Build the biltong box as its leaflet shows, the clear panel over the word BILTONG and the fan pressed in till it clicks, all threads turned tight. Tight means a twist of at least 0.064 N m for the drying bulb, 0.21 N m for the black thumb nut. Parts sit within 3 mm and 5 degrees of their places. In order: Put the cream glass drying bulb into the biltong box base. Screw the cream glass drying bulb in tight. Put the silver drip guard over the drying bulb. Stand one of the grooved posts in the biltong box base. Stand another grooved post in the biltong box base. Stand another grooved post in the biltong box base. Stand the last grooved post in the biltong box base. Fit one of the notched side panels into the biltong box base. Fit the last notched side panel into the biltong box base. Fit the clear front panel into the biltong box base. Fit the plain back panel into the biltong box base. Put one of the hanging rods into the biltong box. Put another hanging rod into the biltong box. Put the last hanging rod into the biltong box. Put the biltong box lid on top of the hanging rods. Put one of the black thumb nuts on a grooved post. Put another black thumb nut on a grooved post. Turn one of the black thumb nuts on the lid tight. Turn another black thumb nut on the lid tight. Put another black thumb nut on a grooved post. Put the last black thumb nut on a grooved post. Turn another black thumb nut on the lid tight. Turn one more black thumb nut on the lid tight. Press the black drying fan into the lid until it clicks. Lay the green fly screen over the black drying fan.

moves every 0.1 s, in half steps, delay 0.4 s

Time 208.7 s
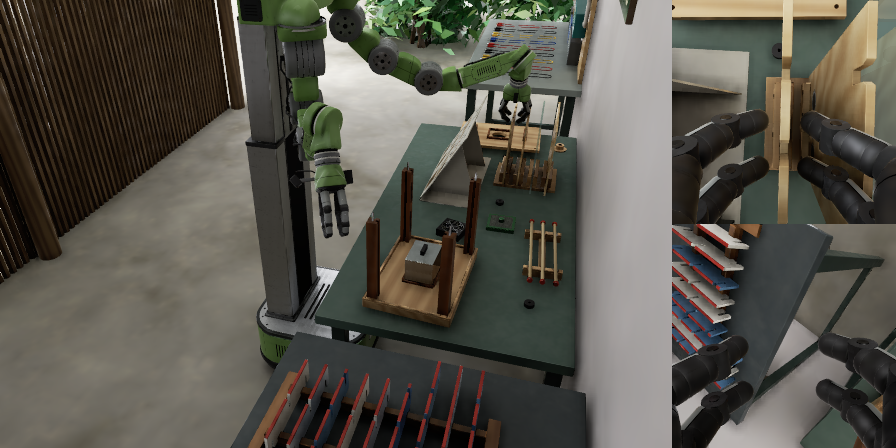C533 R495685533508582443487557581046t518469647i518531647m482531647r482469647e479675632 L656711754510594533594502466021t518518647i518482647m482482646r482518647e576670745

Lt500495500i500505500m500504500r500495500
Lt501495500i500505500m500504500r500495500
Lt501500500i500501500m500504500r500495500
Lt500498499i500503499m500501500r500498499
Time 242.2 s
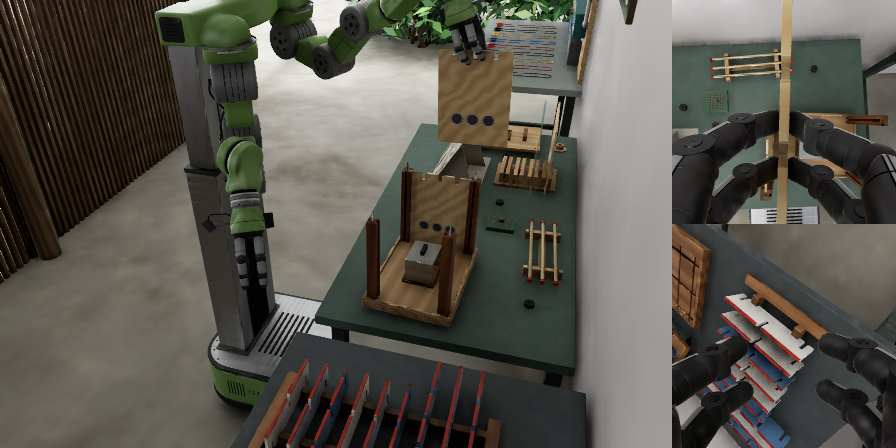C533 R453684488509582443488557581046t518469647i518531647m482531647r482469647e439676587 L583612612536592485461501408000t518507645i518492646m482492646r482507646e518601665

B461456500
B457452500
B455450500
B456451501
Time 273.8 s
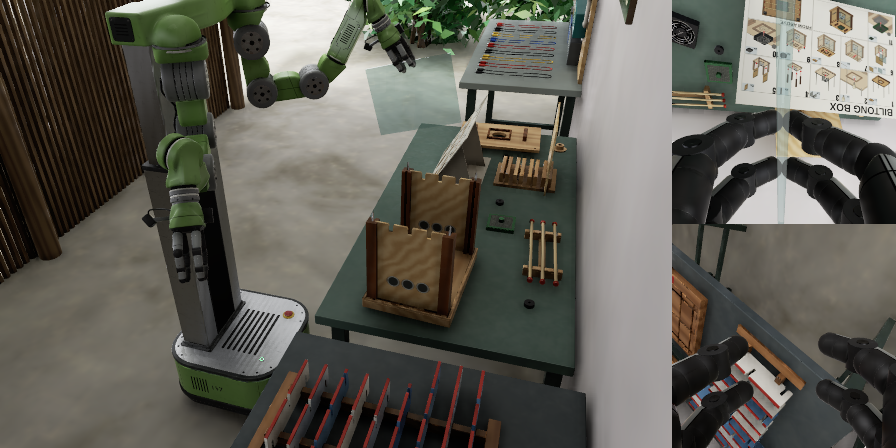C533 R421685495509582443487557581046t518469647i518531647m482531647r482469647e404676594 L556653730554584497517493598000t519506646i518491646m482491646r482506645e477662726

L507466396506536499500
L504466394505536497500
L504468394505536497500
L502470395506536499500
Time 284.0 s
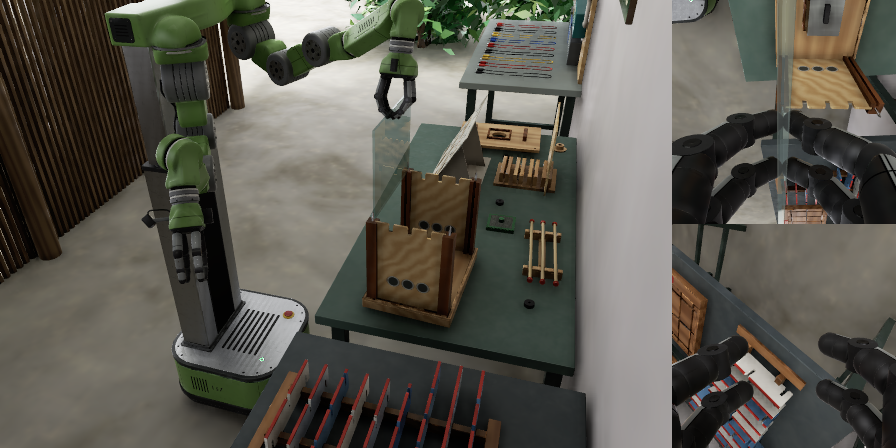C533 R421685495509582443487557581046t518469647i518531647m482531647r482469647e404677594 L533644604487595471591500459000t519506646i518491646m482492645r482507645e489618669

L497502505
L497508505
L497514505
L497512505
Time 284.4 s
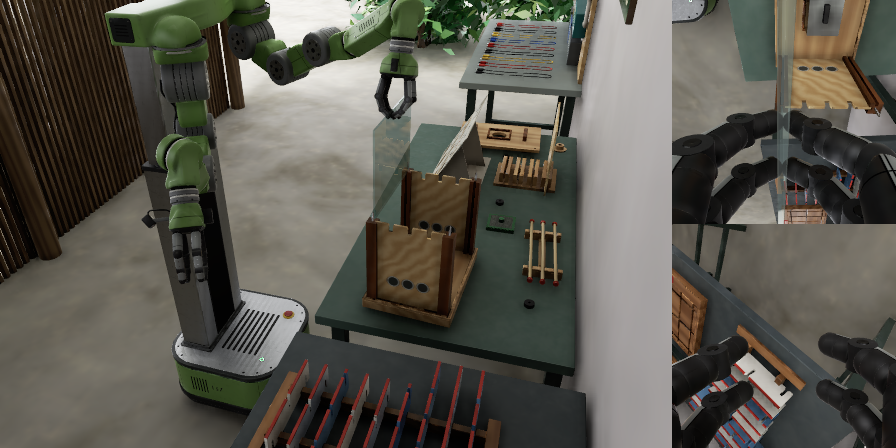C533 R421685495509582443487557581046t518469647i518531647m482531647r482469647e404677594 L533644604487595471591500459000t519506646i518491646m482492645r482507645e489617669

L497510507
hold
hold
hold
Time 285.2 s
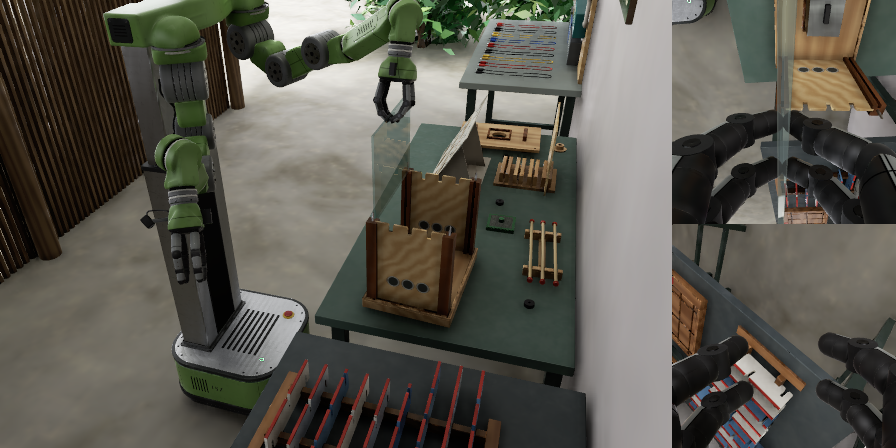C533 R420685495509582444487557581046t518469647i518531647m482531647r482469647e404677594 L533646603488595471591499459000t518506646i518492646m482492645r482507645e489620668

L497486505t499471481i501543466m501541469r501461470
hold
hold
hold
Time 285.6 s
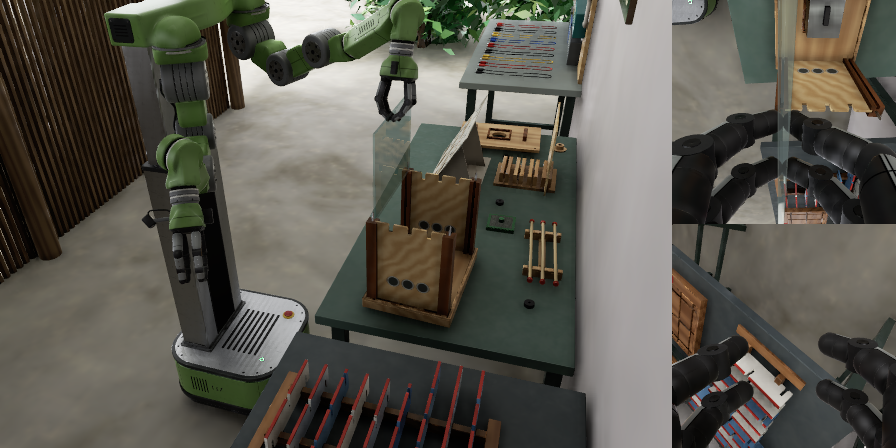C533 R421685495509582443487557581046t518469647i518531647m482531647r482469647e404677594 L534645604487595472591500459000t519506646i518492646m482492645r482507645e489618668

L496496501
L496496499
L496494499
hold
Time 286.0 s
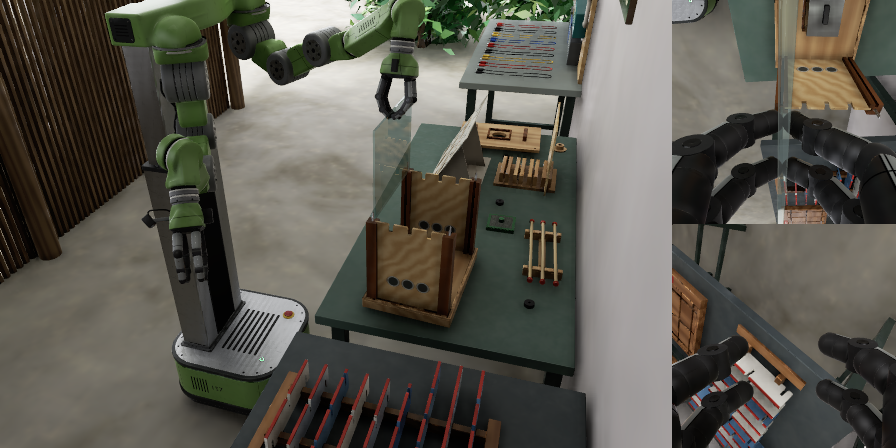C533 R421685495509582443487557581046t518469647i518531647m482531647r482469647e404677594 L534644604487595471591500459000t518506646i518492646m482492645r482507645e489618669

hold
hold
L495504505
L497510505
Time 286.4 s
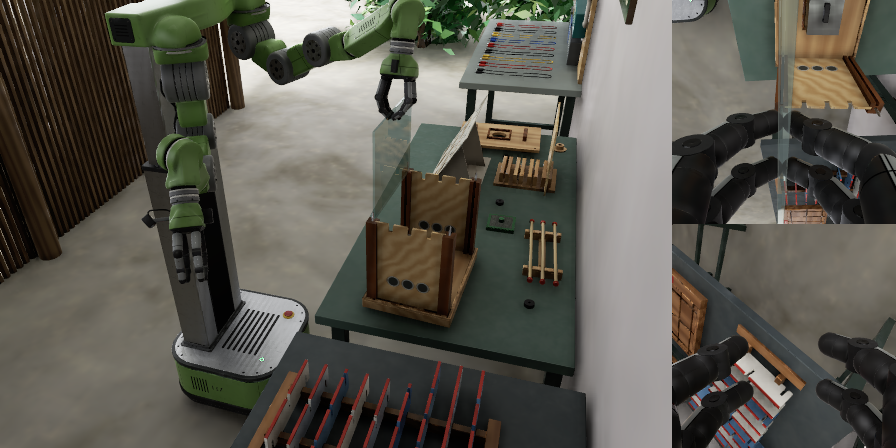C533 R421685495509582443487557581046t518469647i518531647m482531647r482469647e404677594 L533644603487595471591500459000t518506646i518492646m482492645r482507645e489617668

L497516505
L497514505
hold
hold
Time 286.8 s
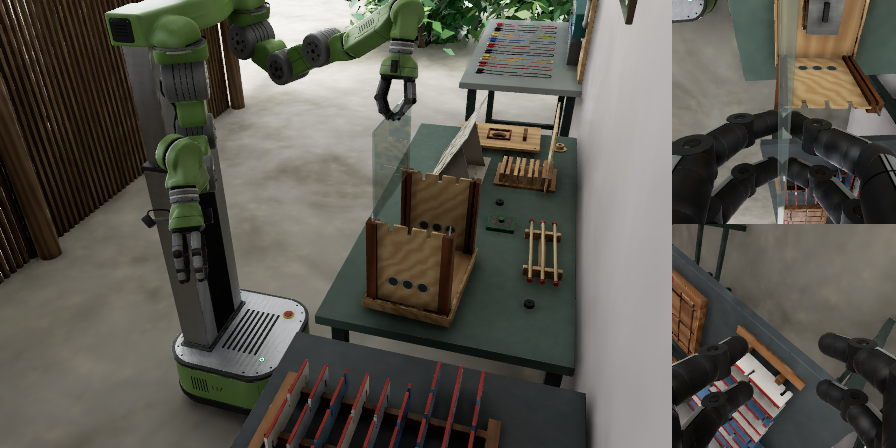C533 R421685495509582443487557581046t518469647i518531647m482531647r482469647e404677594 L533645603487595471591500459000t518506646i518492646m482492645r482507645e489618668

hold
L502498508
L501492506
L499486506
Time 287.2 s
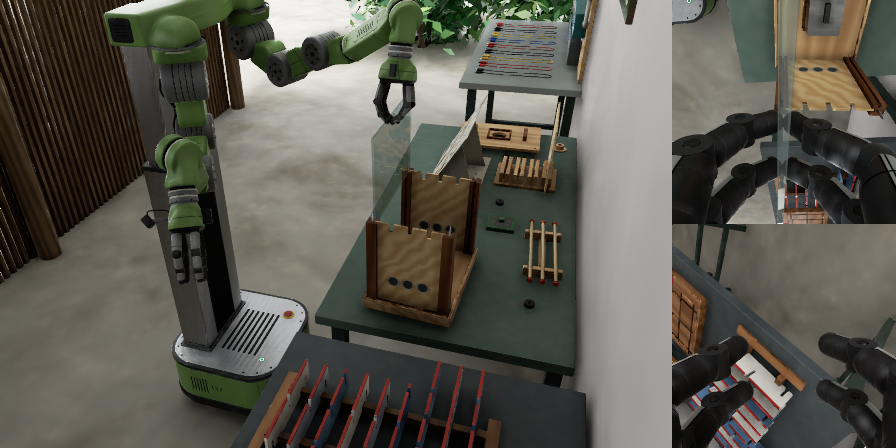C533 R420685495509582444487557581046t518469647i518531647m482531647r482469647e404677594 L533647603488595472591500459000t518506646i518492646m482491646r482507646e489620668

L495484505
L495486505
L495490503
hold
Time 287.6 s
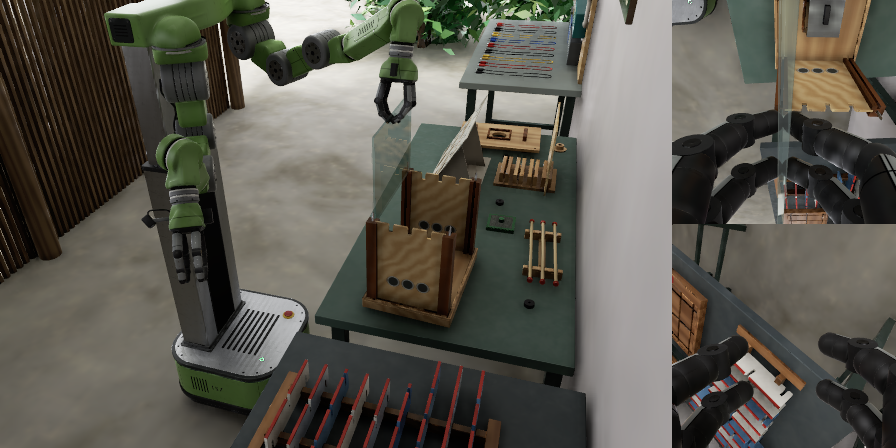C533 R421685495509582443487557581046t518469647i518531647m482531647r482469647e404677594 L533646603487595472591500459000t518506646i518492646m482492646r482507645e489619668

hold
L497502505
L497510507
L497514507
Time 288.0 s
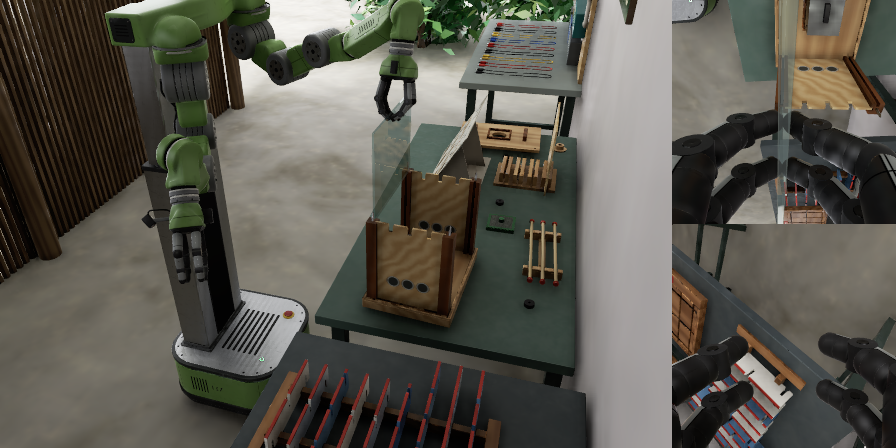C533 R421685495509582443487557581046t518469647i518531647m482531647r482469647e404677594 L533645603487595471591500459000t518506646i518492646m482492646r482507645e489618668

L497512505
L497510505
hold
hold
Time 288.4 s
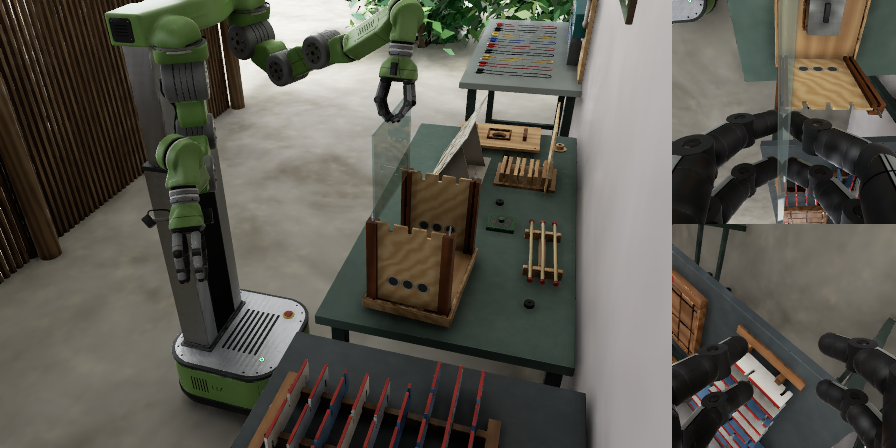C533 R421685495509582443487557581046t518469647i518531647m482531647r482469647e404677594 L533646603487595471591500459000t518506646i518492646m482492646r482507646e489619668

hold
L502494508
L502484508
L499476506
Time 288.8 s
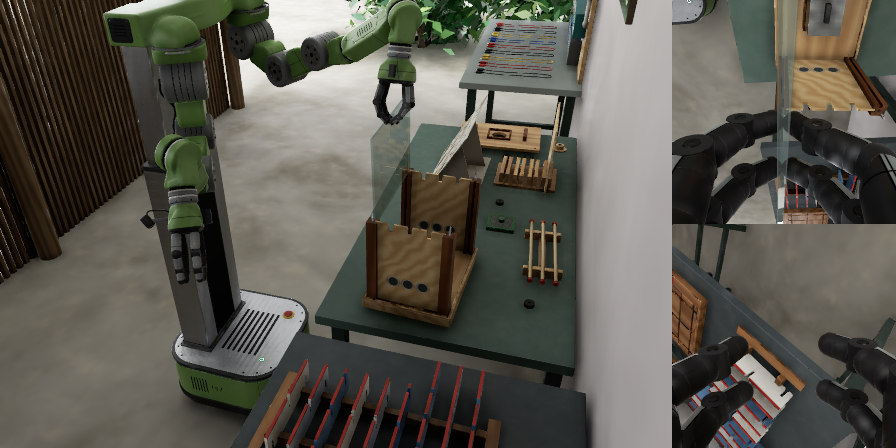C533 R420685495509582444487557581046t518469647i518531647m482531647r482469647e404677594 L532647602488595472591499459000t518506646i518492646m482491646r482506646e488620668

L497472505
L495476503
hold
hold
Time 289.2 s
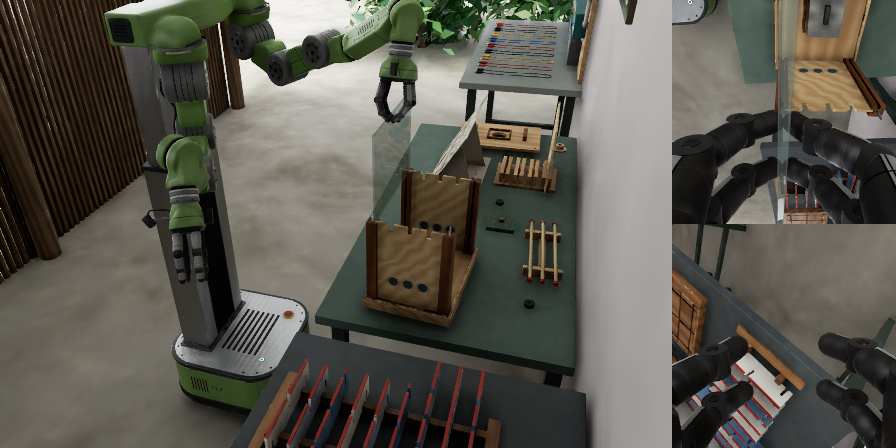C533 R421685495509582443487557581046t518469647i518531647m482531647r482469647e404677594 L533646603487595472591500459000t518506646i518492646m482492646r482507645e489619668

hold
L496494509497500497500
L493492514498498492500
L493492512
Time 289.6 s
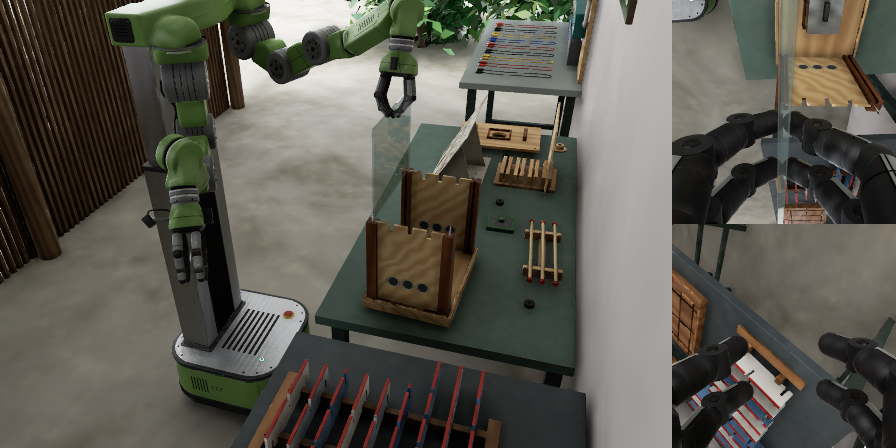C533 R421685495509582443487557581046t518469647i518531647m482531647r482469647e404677594 L533643603487595471591500459000t518506646i518492646m482492646r482507645e489616668

L494494508500498498500
hold
hold
L496496509
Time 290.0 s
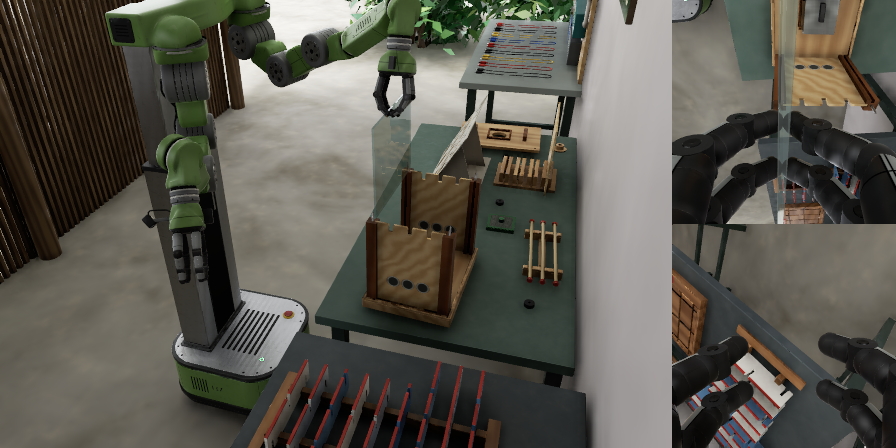C533 R421685495509582443487557581046t518469647i518531647m482531647r482469647e404677594 L533642604490595470591497460000t518506646i518492646m482492646r482507645e488618669

L495494513
L494494512
hold
hold
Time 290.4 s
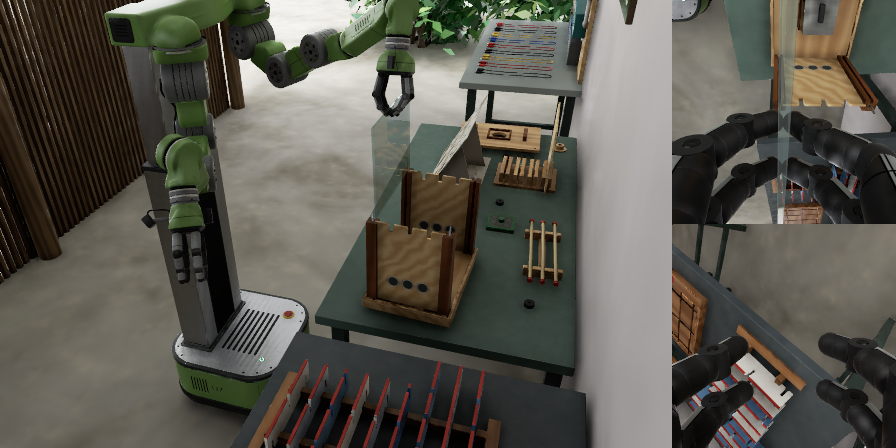C533 R420685495509582443487557581046t518469647i518531647m482531647r482469647e404677593 L532642604491595470592497460000t518506646i518492646m482492646r482507645e487619669

L497496505
hold
hold
L499496504
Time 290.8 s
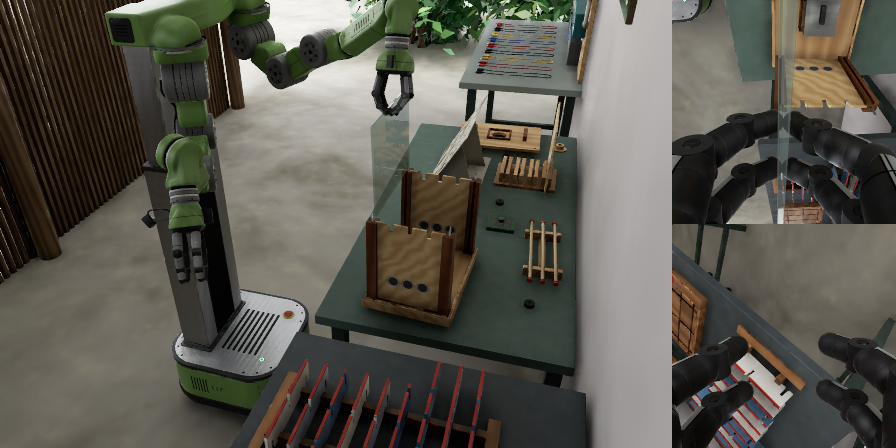C533 R421685495509582443487557581046t518469647i518531647m482531647r482469647e404677594 L532642605490595470592497460000t518506646i518492646m482492646r482507645e487619670

L501494504
hold
hold
hold
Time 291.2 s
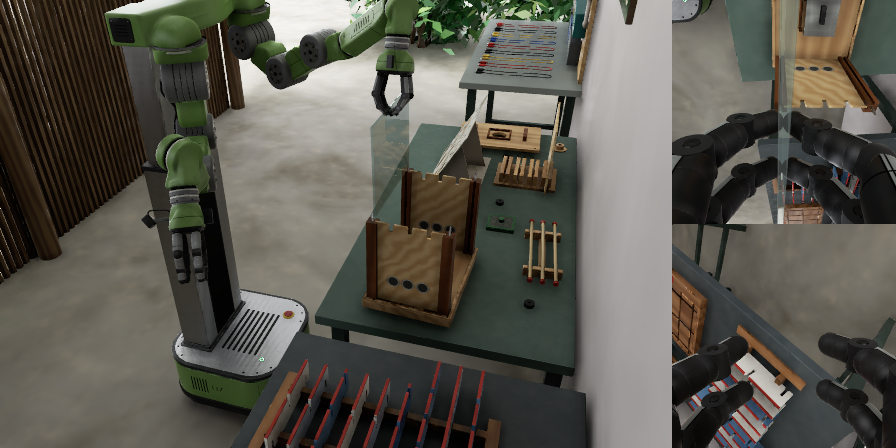C533 R421685495509582443487557581046t518469647i518531647m482531647r482469647e404677593 L532642605490595470592497460000t518506646i518492646m482492646r482507645e487619670

L497502505t501471481
L497508505
L497508503
L494502501
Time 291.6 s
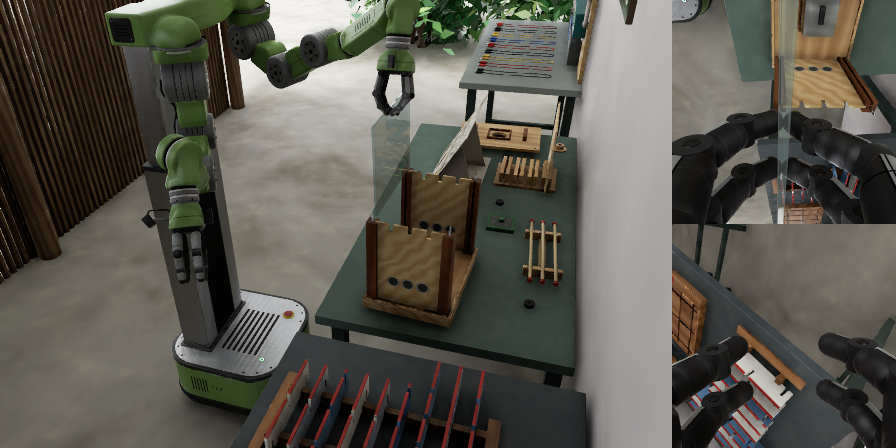C533 R421685495509582443487557581046t518469647i518531647m482531647r482469647e404677594 L532642605490595470592497460000t518506646i518492646m482492646r482507645e487619670

L494500501
hold
hold
L496496499
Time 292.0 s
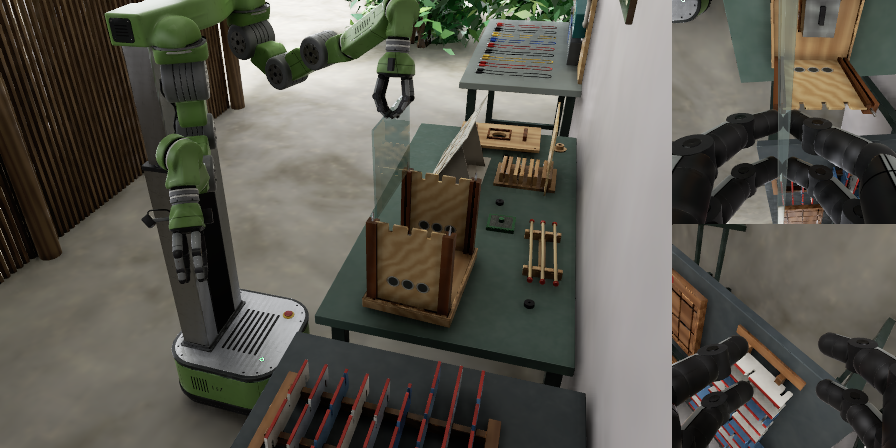C533 R421685495509582443487557581046t518469647i518531647m482531647r482469647e404677594 L532644605491595470592497460000t519506646i518492646m482492646r482507645e487620670

L497496495
L495496495500502500500
L496494501
hold
hold
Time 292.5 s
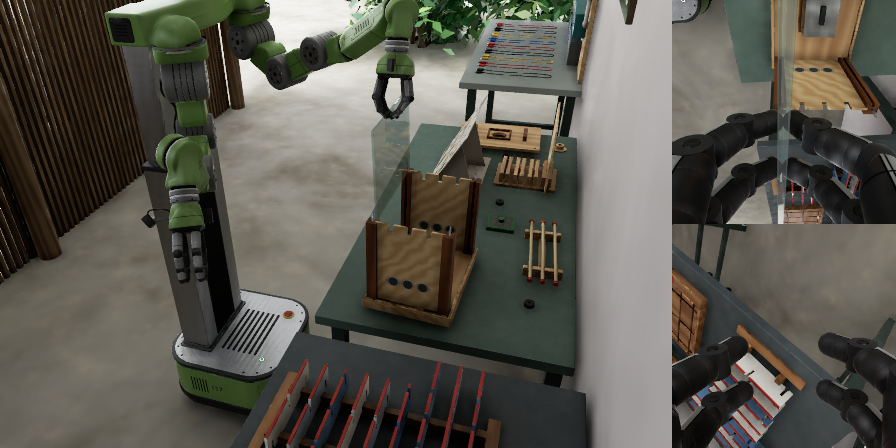C533 R421685495509582443487557581046t518469647i518531647m482531647r482469647e404677593 L532644605491595470592497460000t519506646i518492646m482492646r482507645e487620669

hold
hold
hold
L495496505498498500500
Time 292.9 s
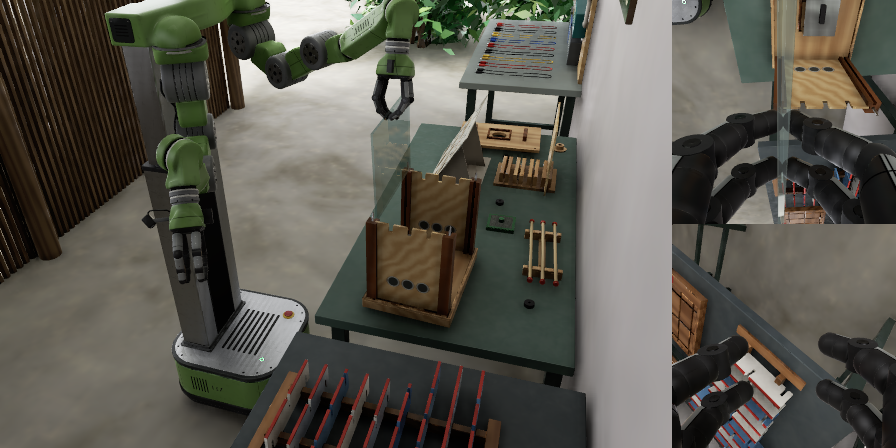C533 R421685495509582443487557581046t518469647i518531647m482531647r482469647e404677593 L532644603491595471591497459000t519506646i518492646m482492646r482507646e487620668

hold
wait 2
L497502503
L497510503
L497516505
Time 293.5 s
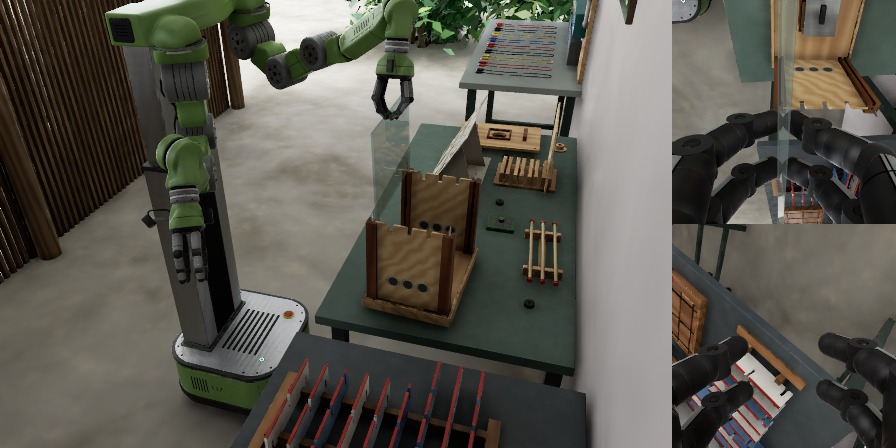C533 R421685495509582443487557581046t518469647i518531647m482531647r482469647e404677593 L532644604491595471592497460000t519506646i518492646m482492646r482507646e487620669

L497514505
L499508504498500500500
hold
Li500542467
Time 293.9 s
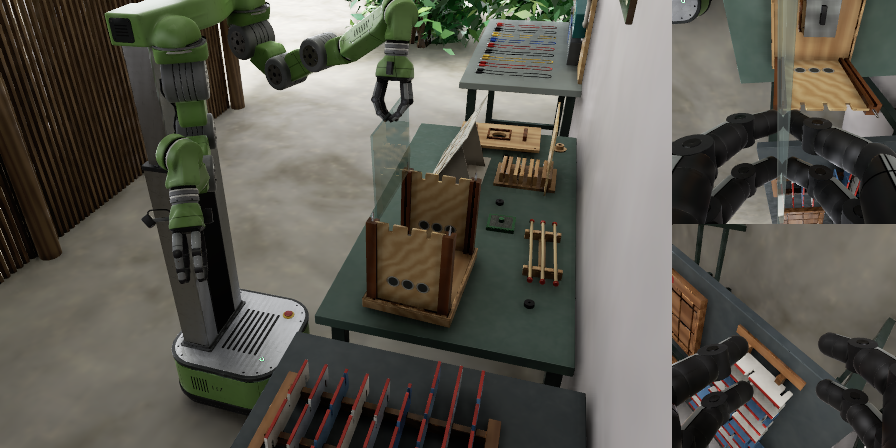C533 R421685495509582443487557581046t518469647i518531647m482531647r482469647e404677593 L532646604491595471592497460000t519506646i518492646m482492646r482507645e487621668

hold
L500502508
L500494508
L499484506
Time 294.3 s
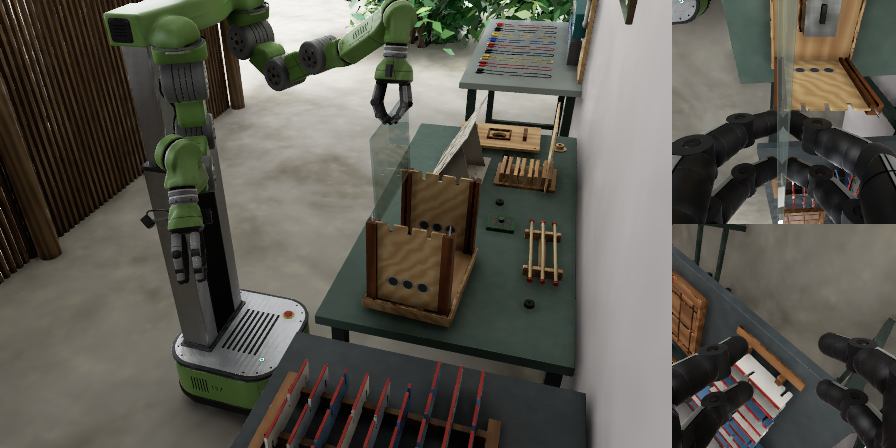C533 R420685495509582444487557581046t518469647i518531647m482531647r482469647e404677594 L531647603491595471591496460000t519506646i518492646m482491646r482507646e487623668

L499474506
L497470505
L495476503
hold
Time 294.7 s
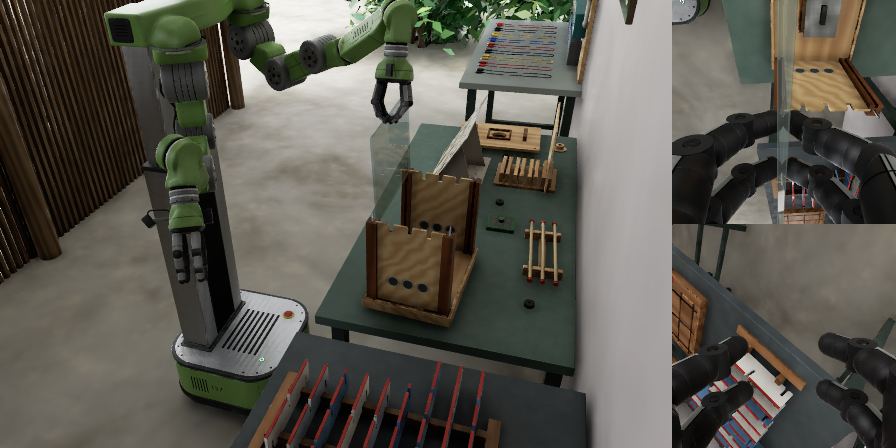C533 R421685495509582443487557581046t518469647i518531647m482531647r482469647e404677594 L532647603491595471592496460000t519506646i518492646m482492646r482507645e487623668

hold
hold
L501494506496500501500
L504492507495500503500
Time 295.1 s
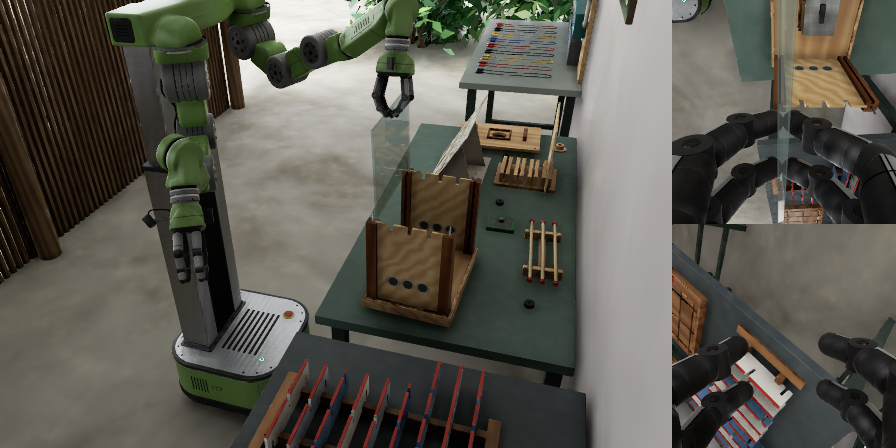C533 R421685495509582443487557581046t518469647i518531647m482531647r482469647e404677594 L532643604491595471592497460000t519506646i518492646m482492646r482507645e487619669

hold
hold
hold
hold
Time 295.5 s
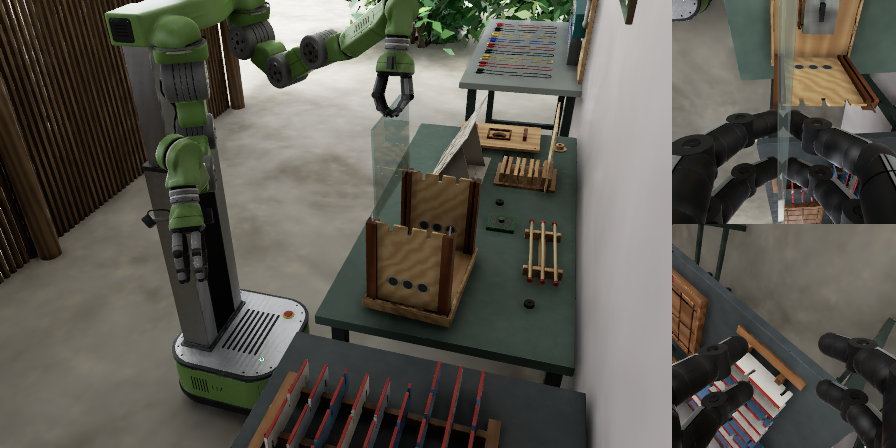C533 R421685495509582443487557581046t518469647i518531647m482531647r482469647e404677594 L532642604490595470592497460000t519506646i518492646m482492646r482507645e487619669

hold
L496494509
L497494513
L497496513
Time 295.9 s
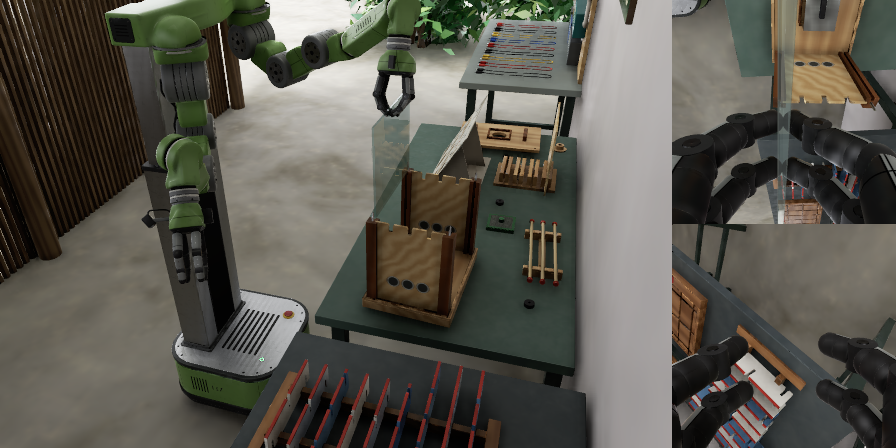C533 R421685495509582443487557581046t518469647i518531647m482531647r482469647e404677594 L532642604489594468592497460000t519506646i518492646m482492646r482507645e488619669

L498496509502500500500
hold
hold
hold
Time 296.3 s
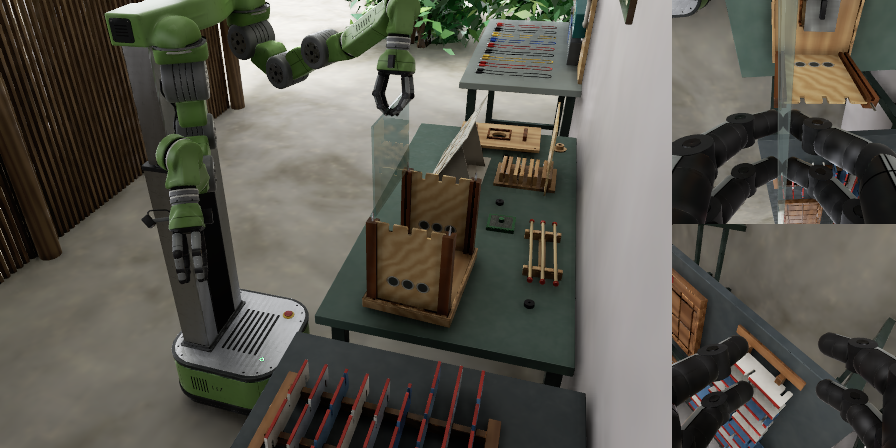C533 R421685495509582443487557581046t518469647i518531647m482531647r482469647e404677593 L532642604489594468592497460000t519506646i518492646m482492646r482507645e488619670

hold
L497494503
L498494500
hold
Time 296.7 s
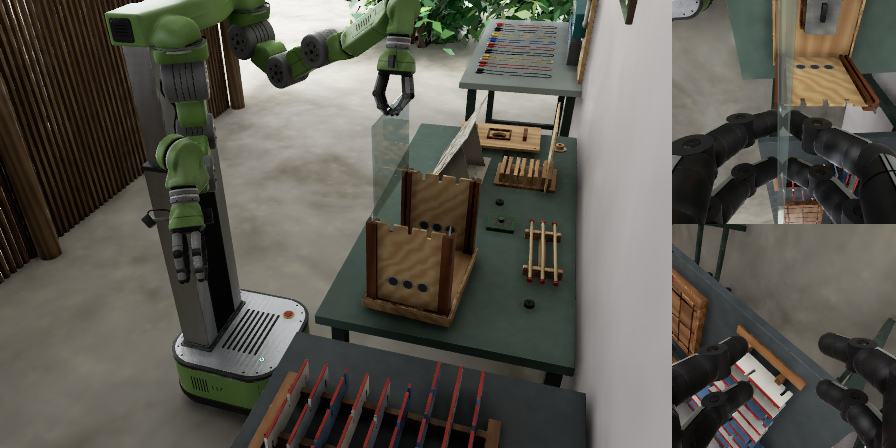C533 R421685495509582443487557581046t518469647i518531647m482531647r482469647e404677593 L532642605489595469592497460000t519506646i518492646m482492646r482507645e488619670

L497496503
hold
hold
L497502505
L497506505
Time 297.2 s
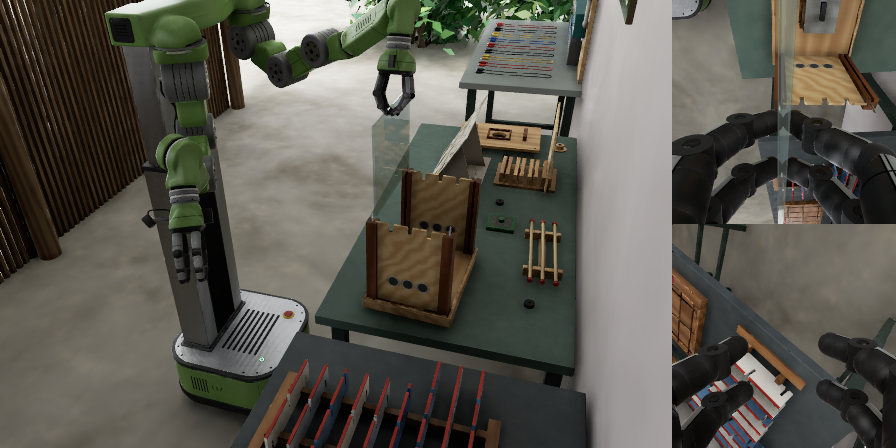C533 R421685495509582443487557581046t518469647i518531647m482531647r482469647e404677594 L533642604489595469592497460000t519506646i518492646m482492646r482507645e488618669

L497508505
L497506505
L497504503
L496502501
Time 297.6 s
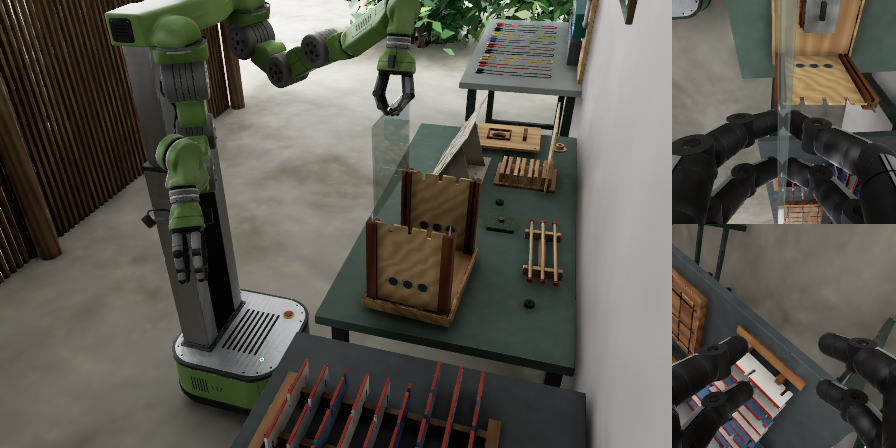C533 R421685495509582443487557581046t518469647i518531647m482531647r482469647e404677594 L532642604489595469592497460000t519506646i518492646m482492646r482507645e488619669

hold
hold
L496492501
L496480501
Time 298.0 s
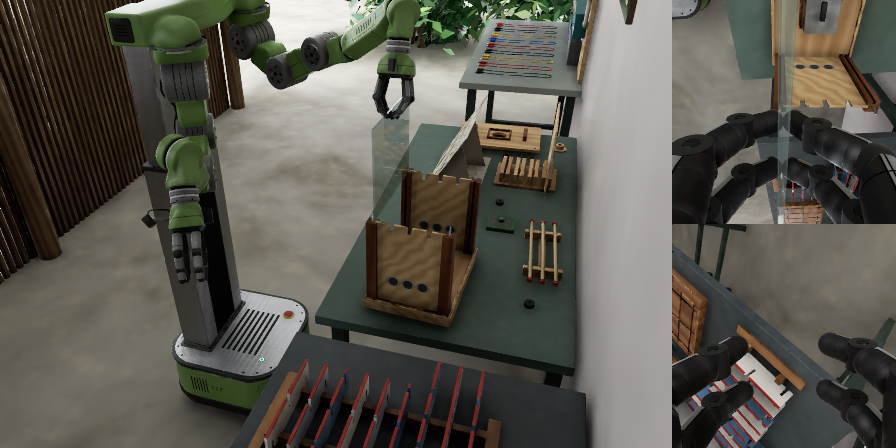C533 R421685495509582443487557581046t518469647i518531647m482531647r482469647e404677594 L532644604489594469592497460000t519506646i518492646m482492645r482507645e488621669

L497470503
L497468505500500498500
L496478507
hold
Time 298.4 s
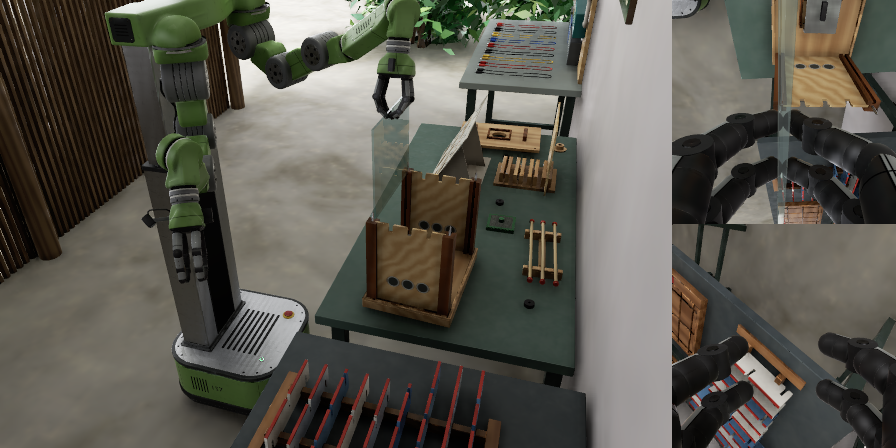C533 R421685495509582443487557581046t518469647i518531647m482531647r482469647e404677593 L532644604489594469592497460000t519506646i518492646m482492646r482507645e488621669

hold
hold
L499502504
L501506504502500501500
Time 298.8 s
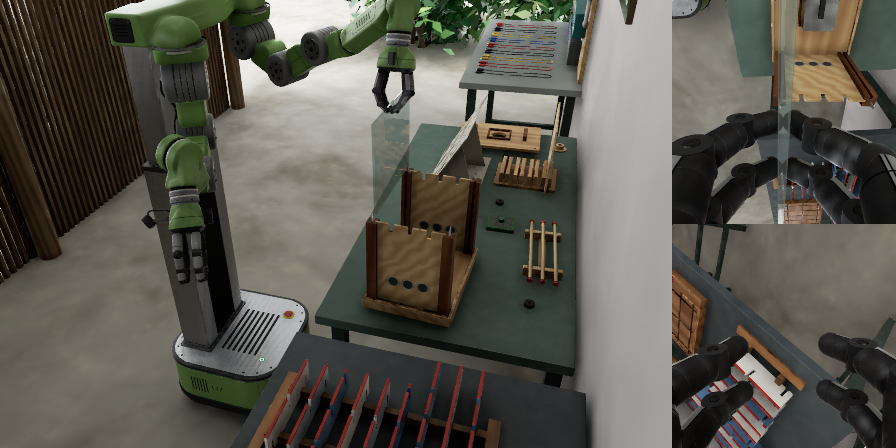C533 R421685495509582443487557581046t518469647i518531647m482531647r482469647e404677594 L532640604490595469592497460000t519506646i518492646m482492646r482507645e488617669

L501510506
L500506508502500501500
L498504509
hold
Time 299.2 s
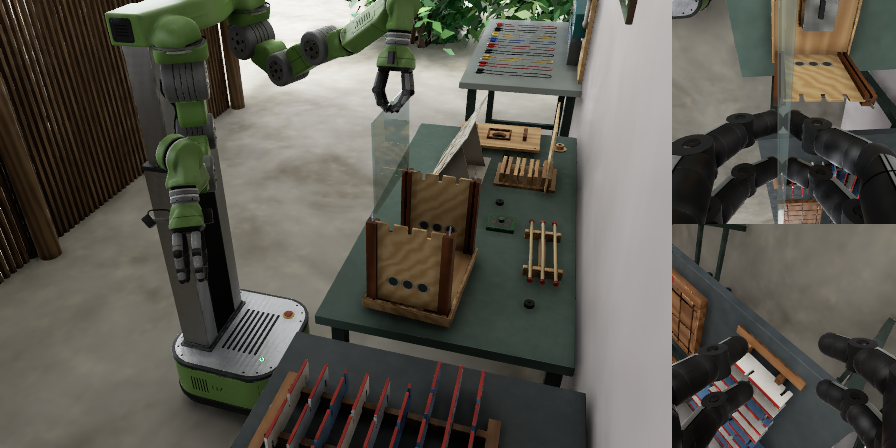C533 R421685495509582443487557581046t518469647i518531647m482531647r482469647e404677593 L532640604490595469592497460000t519506646i518492646m482492646r482507645e488617669

L497496505
hold
hold
L497492505
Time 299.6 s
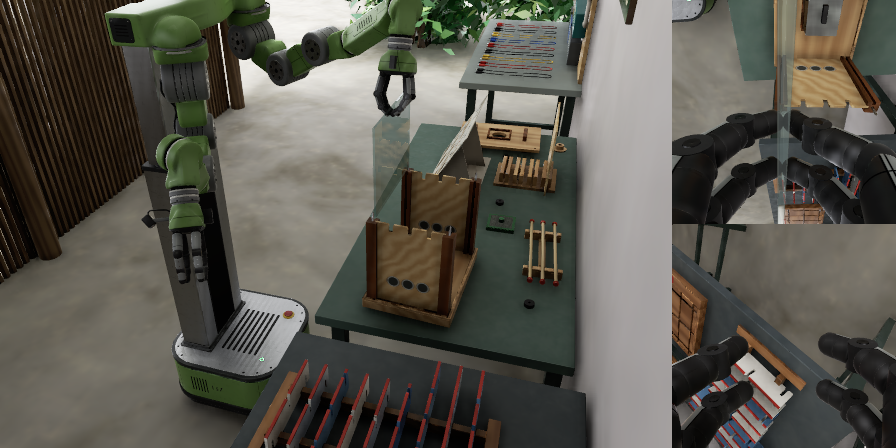C533 R421685495509582443487557581046t518469647i518531647m482531647r482469647e404677594 L533642604488595471592499460000t519506646i518492646m482492646r482507645e488617669

L497490507
hold
hold
hold
L493496506
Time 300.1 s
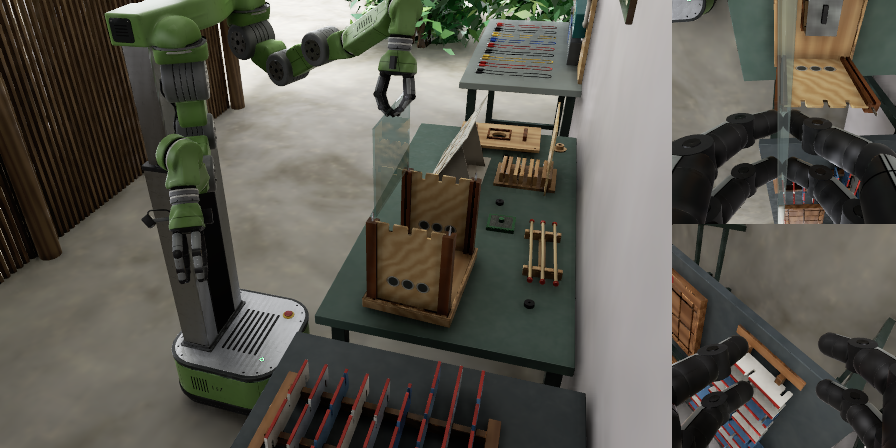C533 R421685495509582443487557581046t518469647i518531647m482531647r482469647e404677594 L533642604489595471592499460000t519506646i518492646m482492646r482507645e488617669

L491496506
hold
hold
hold
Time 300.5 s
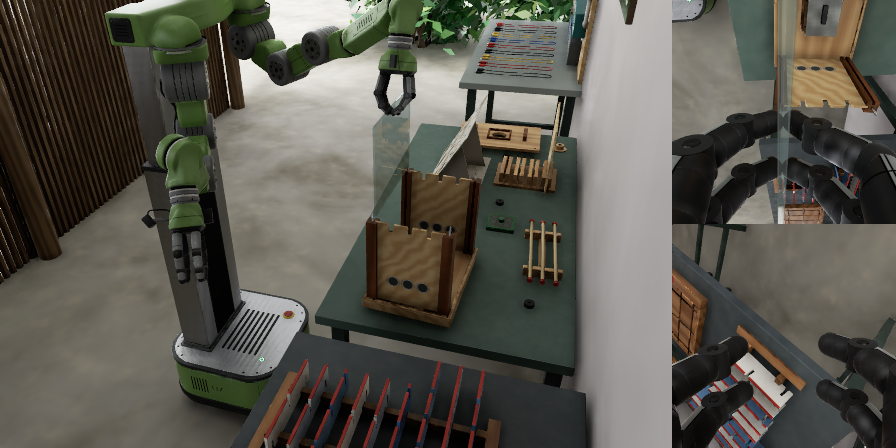C533 R421685495509582443487557581046t518469647i518531647m482531647r482469647e404677594 L533642604489595471592499460000t519506646i518492646m482492646r482507645e488617669

L497500507
L497506505
L497506503
L496502501t499471481m501541468r501461469
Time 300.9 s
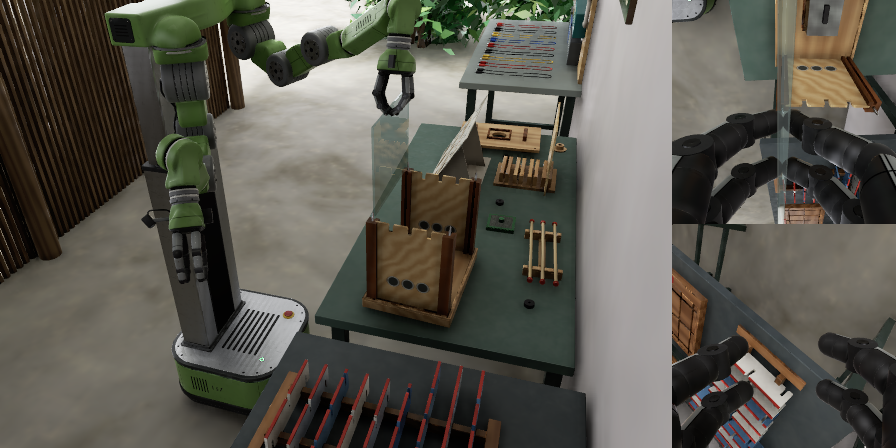C533 R421685495509582443487557581046t518469647i518531647m482531647r482469647e404677594 L532642604489595471592499460000t519506646i518492646m482492646r482507645e488617669

hold
L495496503
hold
hold
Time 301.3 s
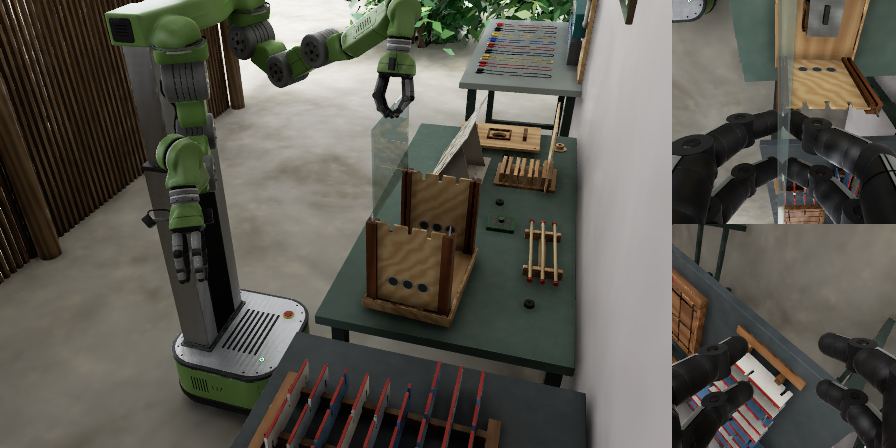C533 R421685495509582443487557581046t518469647i518531647m482531647r482469647e404677594 L532643604488595471592499460000t519506646i518492646m482492646r482507645e488618669

L499496504
L501496504500502500500
L501494504
hold
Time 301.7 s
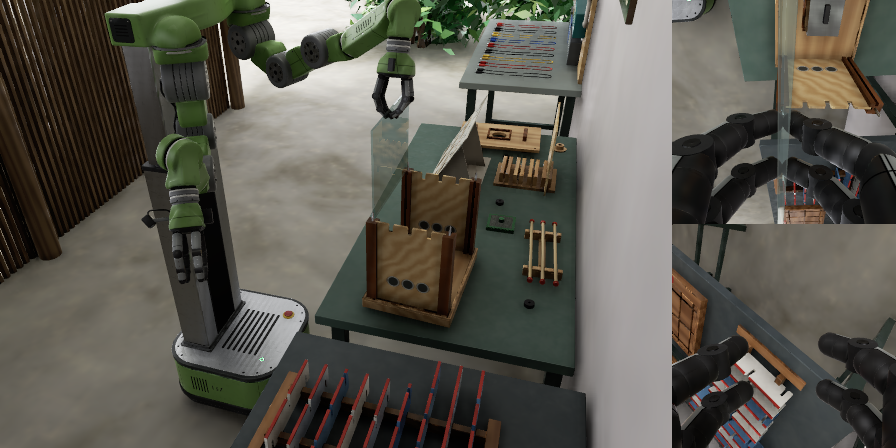C533 R421685495509582443487557581046t518469647i518531647m482531647r482469647e404677594 L532644604489595471592499460000t518506646i518492646m482492646r482506645e488619669

hold
hold
L497496505
hold
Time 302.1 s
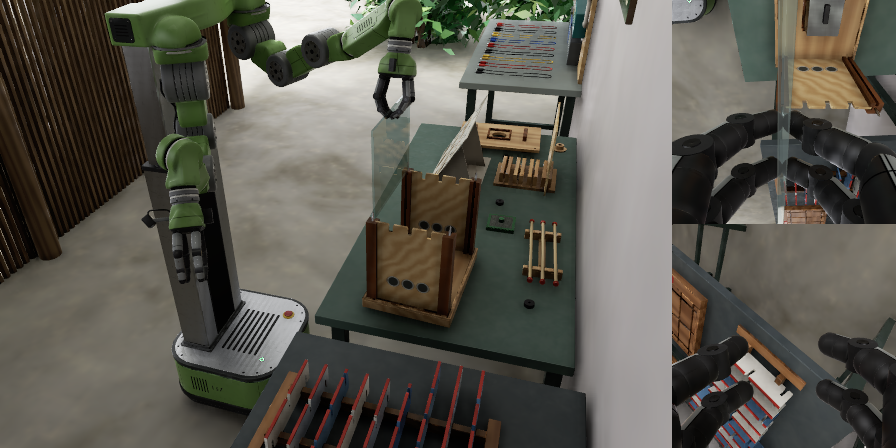C533 R421685495509582443487557581046t518469647i518531647m482531647r482469647e404677594 L533644604488595471591499459000t518506646i518492646m482492646r482507645e488618669

L499496504
hold
hold
hold
L497502505
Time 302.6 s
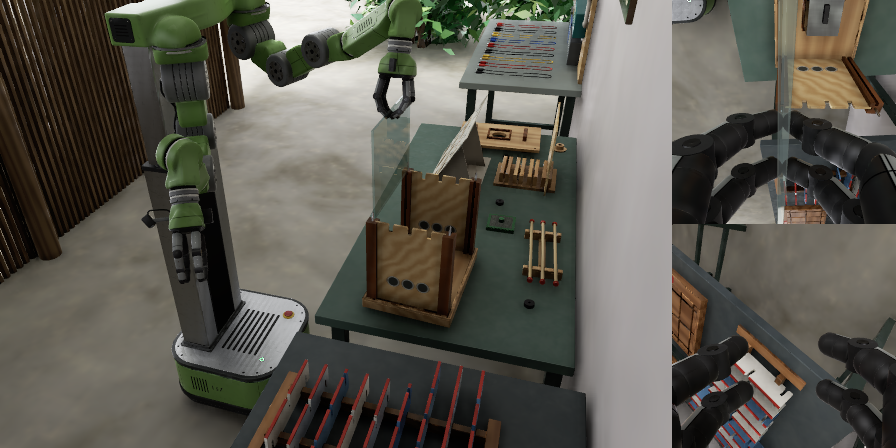C533 R421685495509582443487557581046t518469647i518531647m482531647r482469647e404677594 L533644604488595471591499459000t518506646i518492646m482492646r482507645e488618669

L497508505
L497514505
L497512505
L497508505
hold
